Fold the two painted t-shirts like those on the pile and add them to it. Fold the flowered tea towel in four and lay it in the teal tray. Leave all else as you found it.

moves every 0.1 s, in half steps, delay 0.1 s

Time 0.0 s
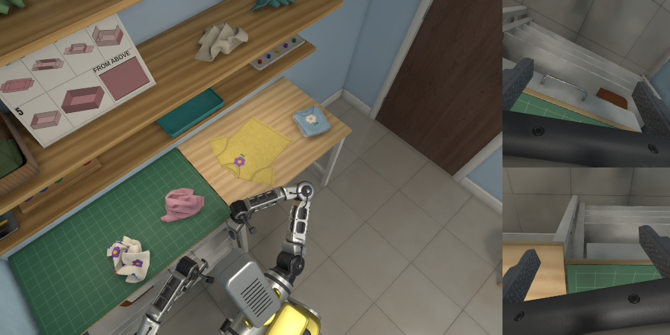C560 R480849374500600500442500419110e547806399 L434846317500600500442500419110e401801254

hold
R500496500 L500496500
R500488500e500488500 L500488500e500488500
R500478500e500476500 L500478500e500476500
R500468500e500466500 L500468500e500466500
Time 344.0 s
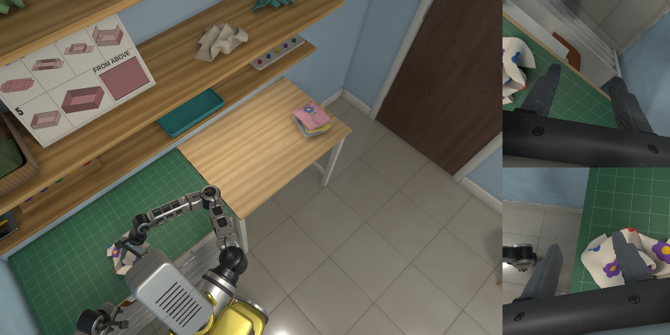C560 R363834330459574447415489552055e449804391 L364829276497600509464508407055e348799206

B500500446
B500500451
B500500457
R498500500 B500500464
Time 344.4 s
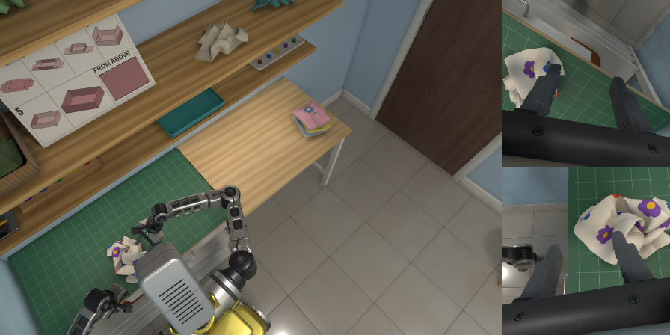C560 R376834346450574456426489566055e470804391 L367829294499600510447508415055e339799225

B500500470
B500500476
L500500498 B500500483
R498500498500498500500 L498500498 B500500491
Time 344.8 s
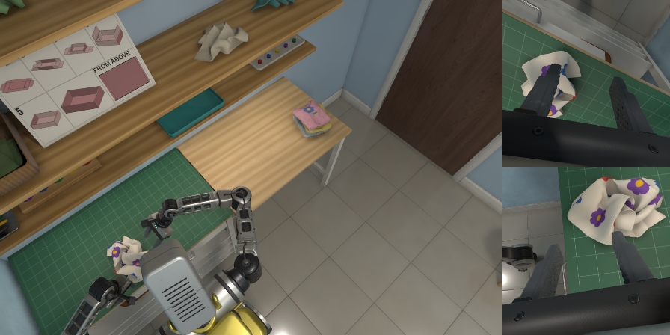C560 R382834353446574460432489572055e481804390 L369829301500600510440508420055e336799237

B503500497
B513500500
B527500500
B539500500
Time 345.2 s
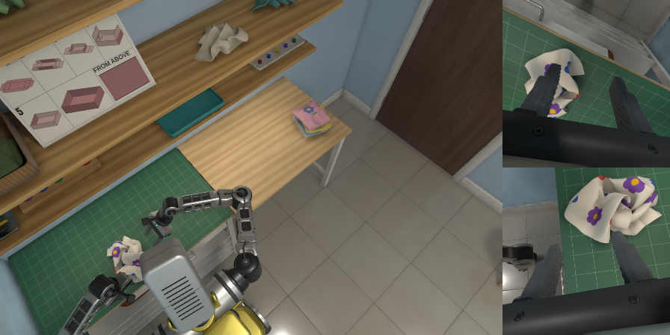C560 R382833355446574460432489573055e481804391 L368828303500599510440508421055e334799240

B543500500
B537500500
B522500500
hold
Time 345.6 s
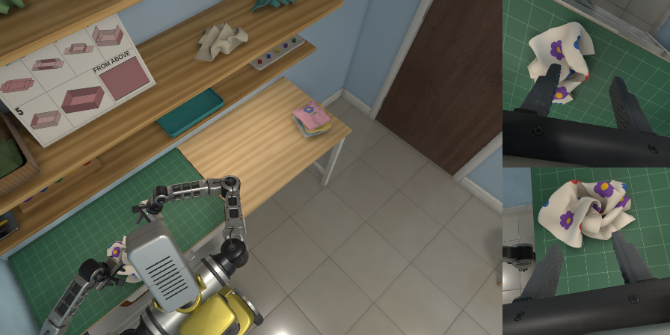C560 R370834368446574460432490573055e470804403 L356829316500600510440508421055e322799252

hold
R502498498
hold
hold
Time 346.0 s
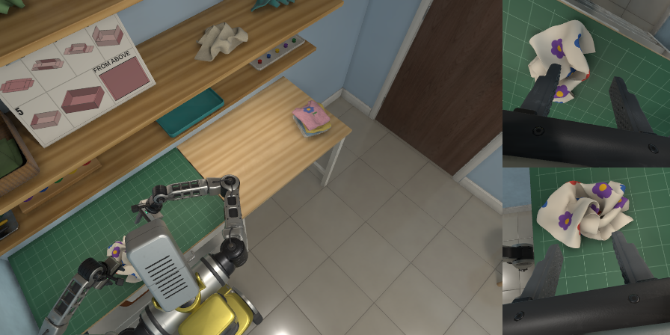C560 R369834368446574460432489572055e469804404 L356829317500600510440508421055e321799253

hold
hold
B508500500
B519500500
B524500500
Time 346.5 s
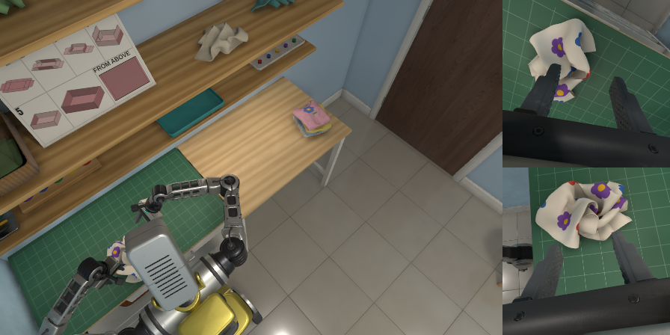C560 R368833370446574460432489573055e468804405 L355828318500599510440508421055e321799254

B517500500
hold
hold
hold
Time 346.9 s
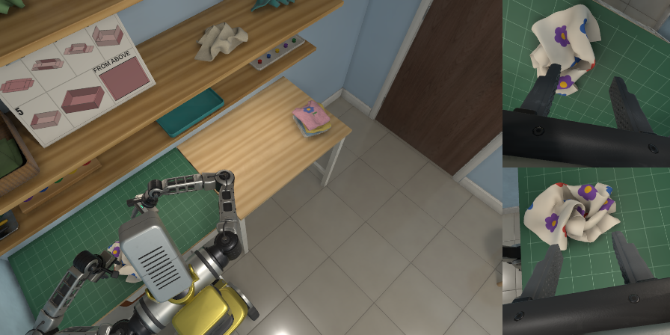C560 R364834375446574460432490573055e463804410 L350829323500600510440508421055e316799259

hold
hold
hold
R494506499 L498508498500484498500e501488492
R486514500500502498500 L495516495499468496497e501486484
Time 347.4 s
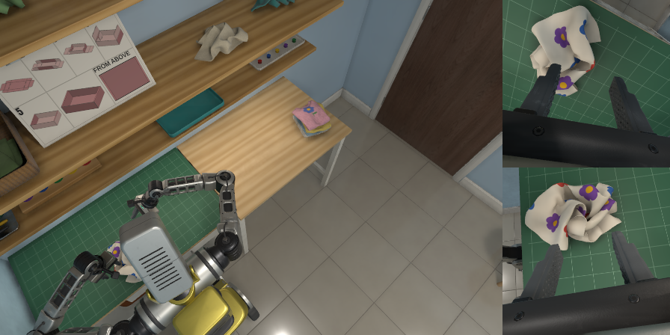C560 R364834374446574460432489573055e464804410 L350829323500600510440508421055e316799259

R482518497 L493520495499462496500e501496484
R484518497500502498497 L493520495499462494500e502502486
R484516499 L493520495499462494500e502508486
R484516499498502498500 L493520495499462496500e502508488
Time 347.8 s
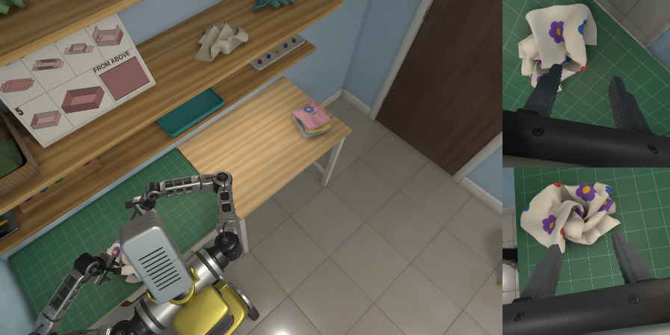C560 R361837374447575461433490573053e460805409 L349833322501600509463509408052e316798255

R484516499 L493520495499464496500
R484516497500502498500 L495518495499464496500
R484516497 L495520495499462496500
R484516499500502498500 L495520495499462496497
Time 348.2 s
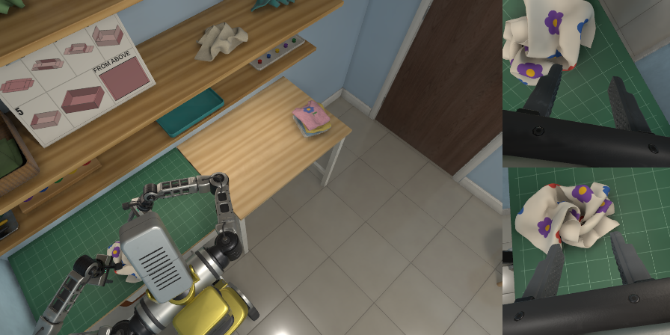C560 R357841374447575461433492574052e457806408 L348837321502600508490508401052e316799253

R484516499 L495520495499464494500
R484516499500502500500 L493518495499464494500
R484516497500502500500 L493518495499462496500
R484516499500502498500 L495520495499462496500
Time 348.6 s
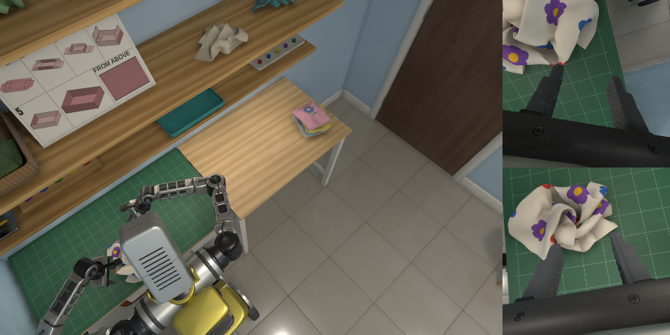C560 R353844373447576462434492575052e453808407 L346841320504600508519507402049e317801250

R484518501501502496500 L496520497499464496500
R484520501503502494500 L496520501499464496500
R484520501503500492500 L497520504497462495500
R482518501503500492500 L497520504497462495497
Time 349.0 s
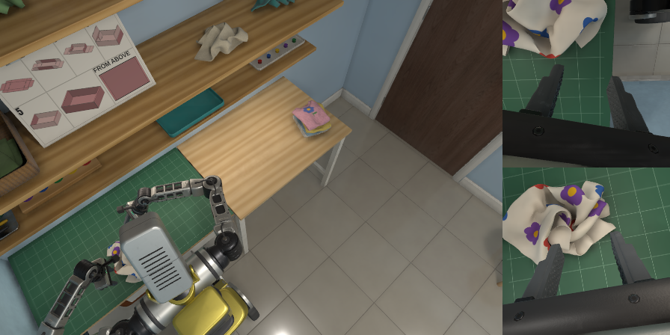C560 R350848373449578463435493576052e449809406 L345846319505600508546505411049e317803248

R482520501503500492500 L498520502496464497500
R482520501503500492497 L498520502498464498500
R482520501503502492500 L497518504499464496500
R482520501503502492500 L497520504497464495500
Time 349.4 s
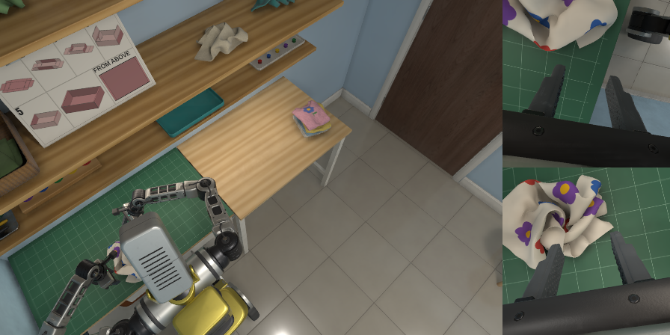C560 R346852374453581464435496575052e443809403 L345849319505600507566502425046e318805248

R481520503503500494500 L500520502497464495500
R481518503505500495500 L498520502498462498500
R484518501505500493500 L496520501498462498500
R482518501503500492500 L497520504497464495500e500502500
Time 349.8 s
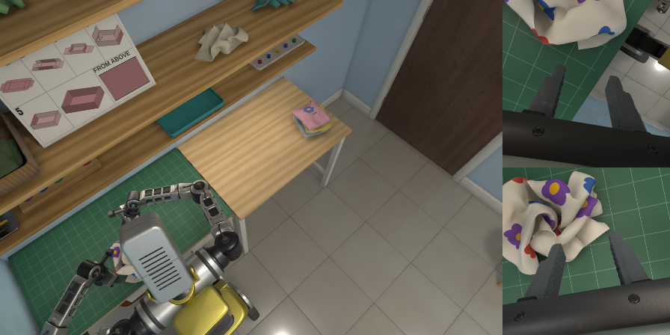C560 R342857374458585467435497576049e437809400 L344854320506600507586498450046e318807248

R481520503503500492500 L497518504497464495500
R482522501503500492500 L497518504496464497497
R482520501503502494500 L497520504498464498500
R484518501503502494500 L500522502499462496500
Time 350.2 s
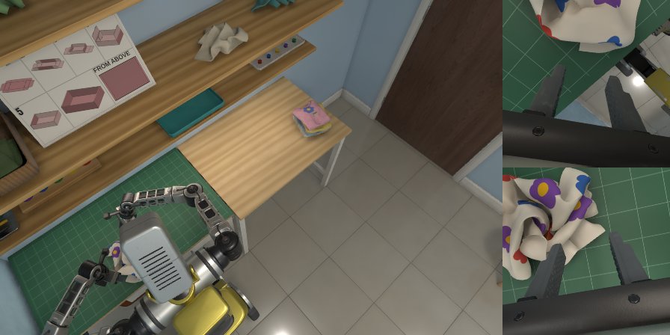C560 R338861374463588469435499576049e430809396 L344858321507600506597495476043e318808249

R488518502503500494500 L500522502499462496500
R490518500501500496500 L500524500496464497500
R490520500498500498500 L500524500496466497500
R490518500498500498500 L500524500498466498500
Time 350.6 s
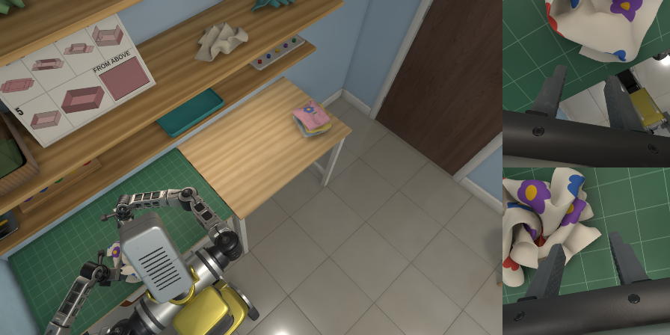C560 R335865375467589470435501576049e425810392 L343864321508599507600492504043e319810248

R490518500499500496500 L500526500498466498500
R492518501 L500526500496464497500
R491518503500500498500 L502524500496464497500
R489518502500500498500 L500524502496464497500
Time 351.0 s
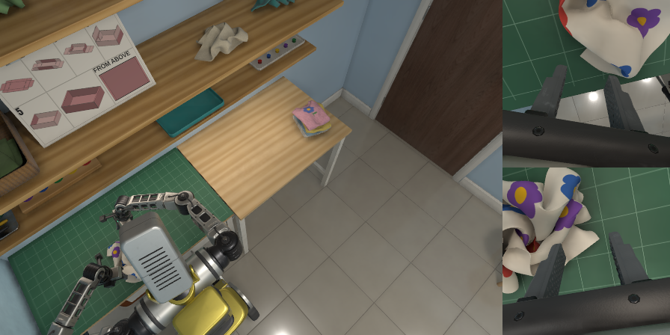C560 R333869375469590469435503576049e422811389 L343869321508599507595490530043e320813248

R489518502501500496500 L500526500496466497500
R492516501499500496500 L500524500498468500500
R496510499 L500514500500480500500
R498504500
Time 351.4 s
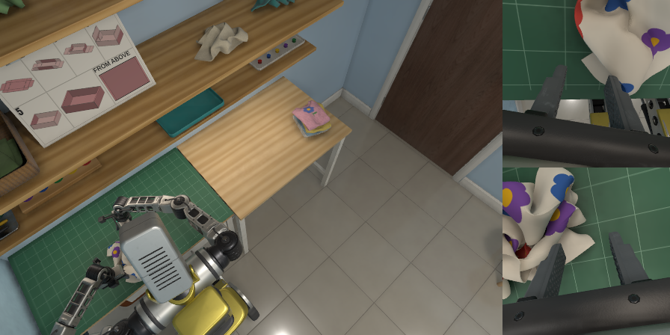C560 R331873375471591469435505576049e418812384 L343874321508599507584490554043e320816248

hold
hold
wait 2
R498518500 L496516489
R496534499 L493532479
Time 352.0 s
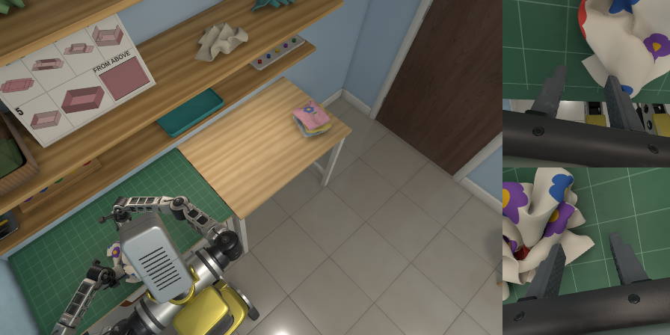C560 R330874375471590469435505576049e417812383 L344875321508599507582489556043e321816248

R498534498 L498532488
R500524500 L506524501
R500522500 L511520508
R500520498500500500490 L511520508500500500492
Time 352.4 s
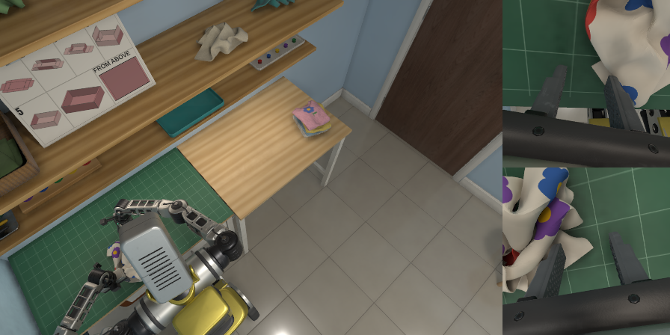C560 R330880375471590469435506576049e416815380 L343881319508599507582490556043e322817246

R503512496 L509512508
R505506495500500500480 L507504507500500500485
R507502493 L507500505
R507500493500500500470 L507500505500500500492
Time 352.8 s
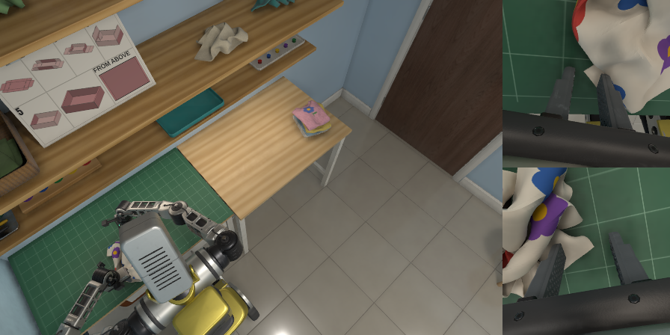C560 R331883374471590469435505576049e416817380 L345884321508599507582490556026e322819248

R507500493 L507502505
R508500491500500500490 L507502505500500500491
R507502493 L507500505
R505500493500500500491 L507500505500500500495
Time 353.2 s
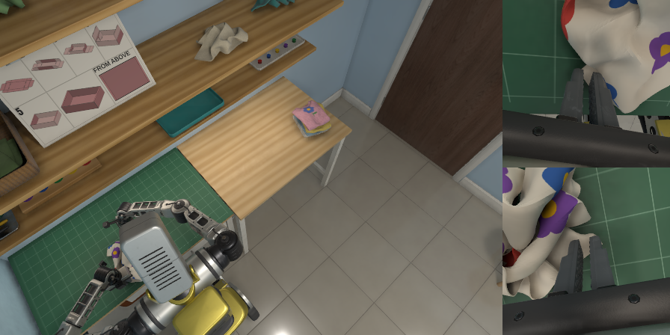C560 R332883372471590469435505576009e418817382 L347884322508599507582490556008e322820249

R506500491 L507502507e498498514
R507500493 L507502505
hold
hold
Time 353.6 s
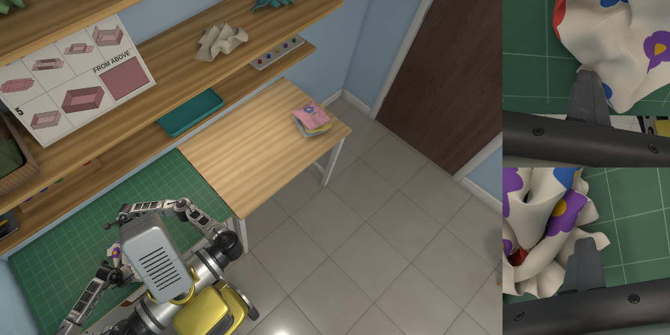C560 R334883371471590469435505576000e420818384 L348884323508599507582490556000e322820251

R500500498
hold
hold
R497492504504500503510 L498494498493500507507
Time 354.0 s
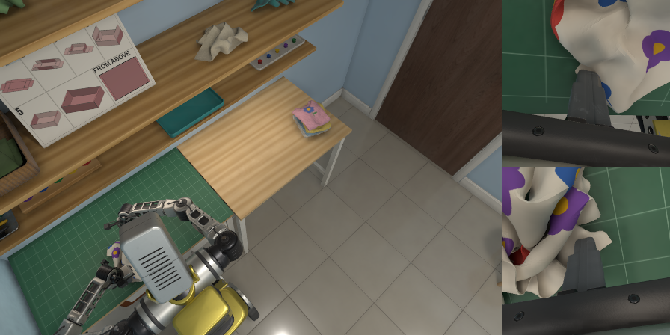C560 R334883371471590469435505576000e420818384 L348884323508599507582490556000e322820251

R495486505507500505519 L494490497488500514516
R493490507505500505500 L492492497
R493496507502500502515 L493496495497500504512
R490498509 L493498495
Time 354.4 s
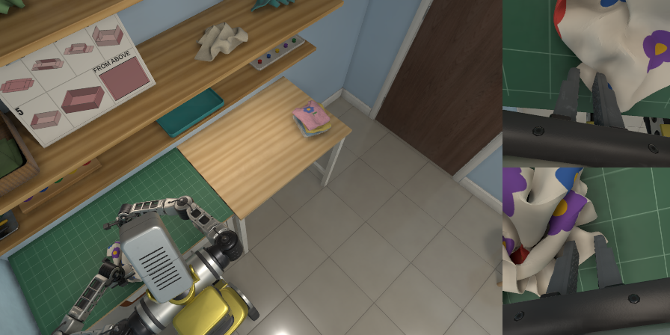C560 R333881371469591472435501576019e421817386 L348883323502600502583498556016e321820255

R490500509500500500515 L493500495500500500512
R490500509 L493500495
R493500507 L493502495
R495504505 L496504499
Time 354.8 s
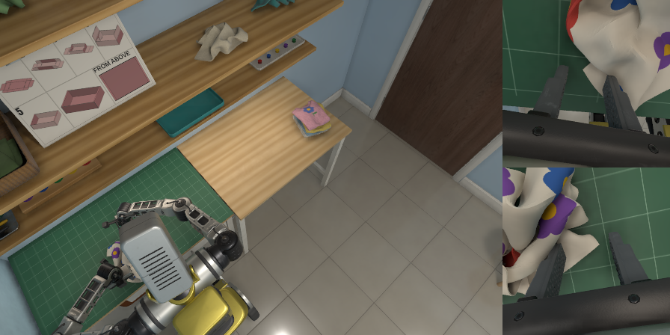C560 R331881373469591472435501576049e419816383 L346883321501600501582498557040e321820253

R498510502 L500510500
R498514498 L502512502
R500512498 L500510502
R500508500 L500506502
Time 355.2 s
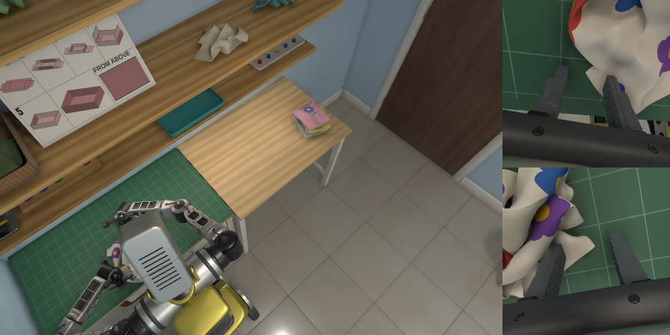C560 R330883374469591472435501576049e418817382 L346884321501600501583498556040e321820253

hold
hold
hold
R502504498500500500494 L502506502500498500495
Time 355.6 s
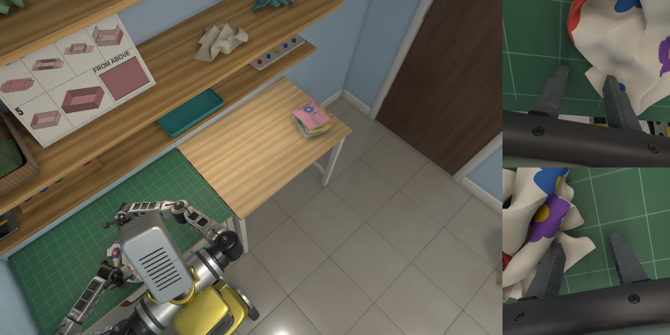C560 R330884374468591472435501576049e417817381 L346884321501600502583498556039e321820253

R505504497500500500488 L504506503500498500490
R505504497 L502506502498500502500
R505504497502500500494 L502506502498500502495
R505504495 L504506503
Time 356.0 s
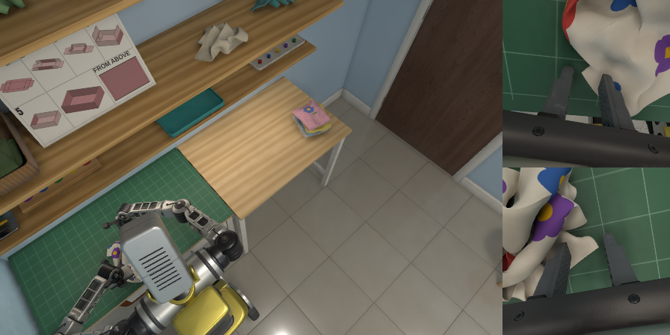C560 R331884373468590472435501576037e418818382 L346884322501600502582498557029e321820253

R505504497500500498494 L502506502498500500495
R505504495 L504506503
R505504497500500500490 L502506502500500500493
R505504495500500500490 L504506503
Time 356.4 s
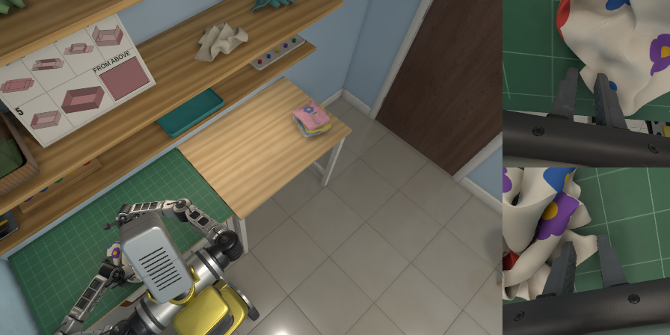C560 R332884372468591472435501576016e419818383 L347884323502600502583498556013e321821254

R505504497500500500496 L504506503498498500497
R505504495
R505504495500500500496 L504506503498500500497
R505504493 L506506503
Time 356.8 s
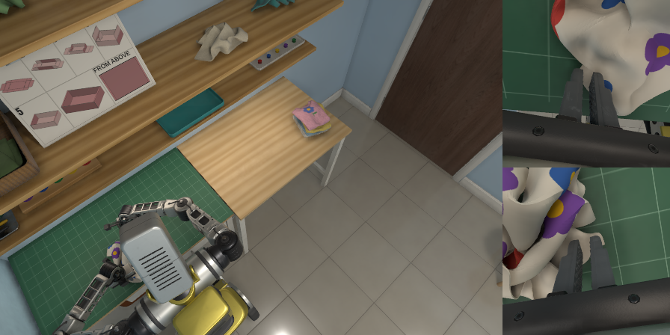C560 R333883371468590472435500576004e420818385 L348884323502600501582498557003e322821255

R505504495500500498495 L504506503500500500495
R505504493 L506506503500500500500
R505504495 L506506503
R505504495
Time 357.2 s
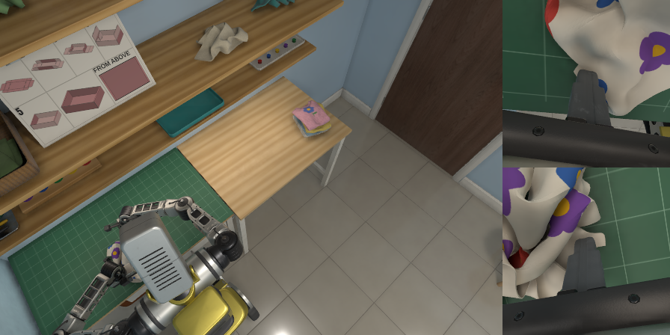C560 R333883370468591473435500576000e421818386 L349884324501600501582498557000e322822256

hold
hold
hold
R507504509 L493506493
R511504520 L482506485
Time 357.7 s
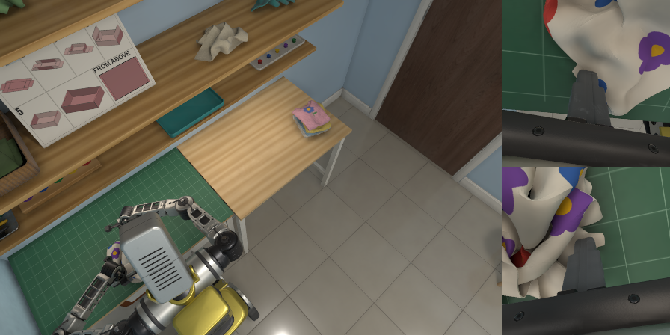C560 R334883370468591473435500576000e422818386 L349884324501600501582499557000e322822257

R514504529 L475506478
R514504529 L473506477
R516504529 L473506477
R516504529 L473506477
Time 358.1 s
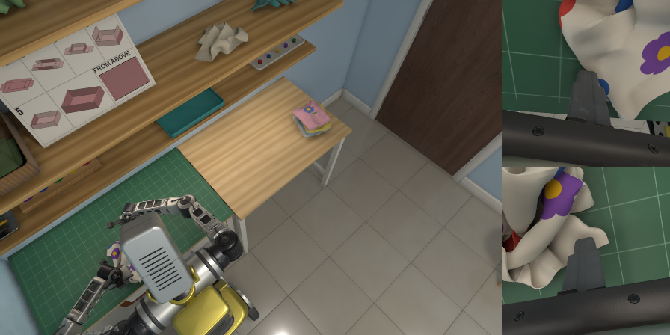C560 R336883374468591472435501576000e424818388 L346884321502600502582498557000e321820252

R513504531 L471506477
R513504531 L471504479
R513504531 L473504479
R513504531 L473504477
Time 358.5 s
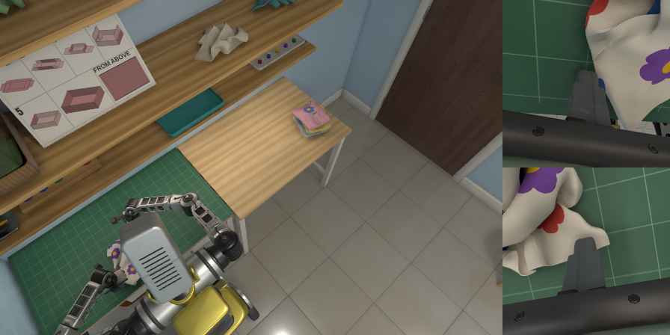C560 R338883379468591472435501576000e426818390 L340884317502600502582498556000e321818246

R516504529 L473502479
R514504529 L475502482
R509504520 L484502489
hold
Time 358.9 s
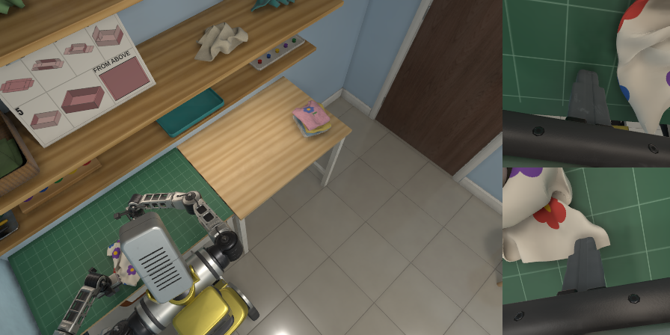C560 R341883385468591472435501576000e429818392 L334885312502600501582498557000e322815242

hold
hold
R500490498500506498510 L500478498502508498510
R499480494503512496522 L500454500505516495512
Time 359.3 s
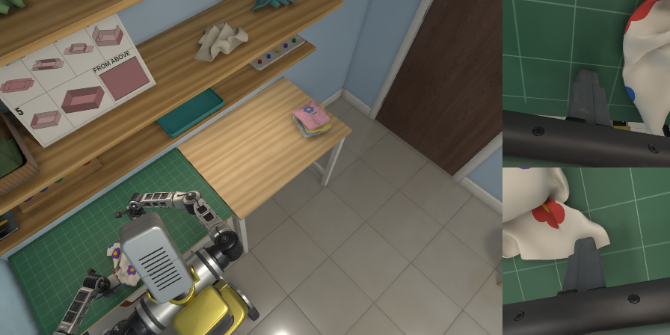C560 R342883386468591472435501576000e429818392 L333884312502600501583498556000e322815241

R498480486505514497500 L501450504511524496500
R501490484505514497515 L503458509515528496508
R501496482503514494500 L503462509515530494500
R501498482503514494516 L503462509515532494507
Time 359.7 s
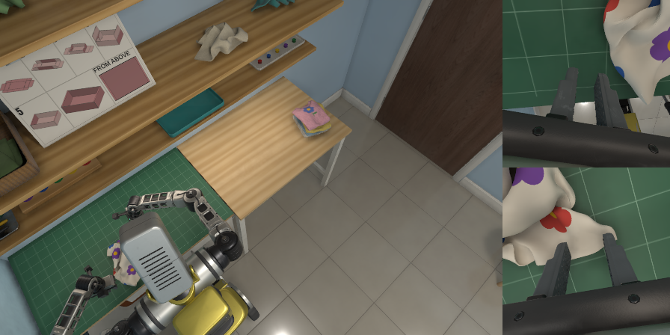C560 R342880384468592477442500582037e430815394 L334875312505600508590492542020e322811237

R501498480505514495500 L505462509515532496500
R503498484505512497500 L505462509515530496506
R502506490502508498500 L506464511517530495500
R500516498 L508466513519530495505
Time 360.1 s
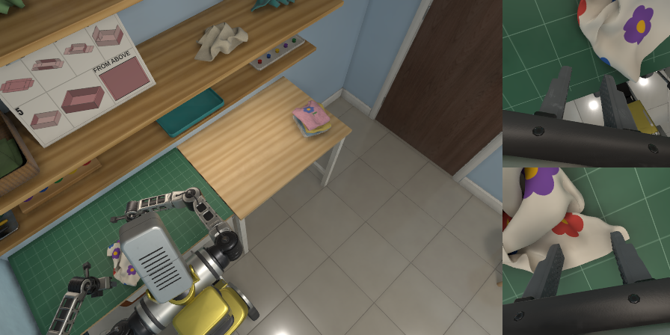C560 R342880380469594483451500587053e429814394 L335867314512598517597485519033e322807233

R498520498 L510466516521530497500
R500520500500498500491 L508468515521530497503
R502512498 L508478515521528497500
R503504496500500500490 L506488515520526499503
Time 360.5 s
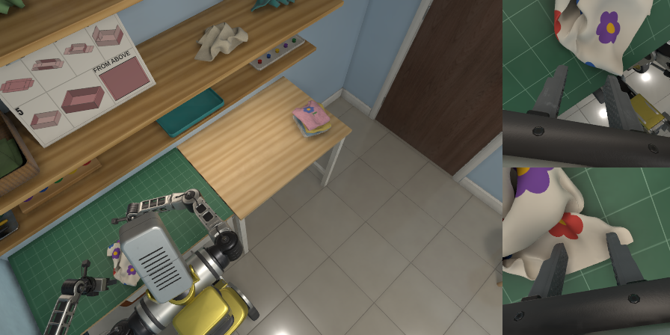C560 R342884379469594484452500588044e429815393 L337859318520594529598482490041e323804230

R503504494 L506494513520526499500
R503504496500500498490 L506494513522526500503
R503504494500500498490 L506494513522526502500
R503504494500500500490 L506494513522526502500
